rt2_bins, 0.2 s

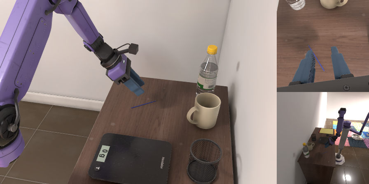R 541 86 106, 51 -36 -78, -58 -82 0, 34. Camera 129 -543 687, 43 66 -62, 83 -55 -1

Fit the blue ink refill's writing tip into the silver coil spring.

0 134 134 117 120 118 178 162
